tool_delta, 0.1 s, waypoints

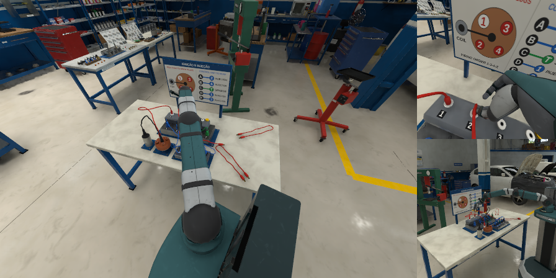R -194 630 931, -43 90 9, 38 9 92, 11, tips 15 29 124, 15 65 125, 7 44 72. Base. Head -61 46. Camera 1626, 0 72 69, 100 0 0

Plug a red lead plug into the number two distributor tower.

R505499485501500499501t500500500i500500500m500500501 B501500499
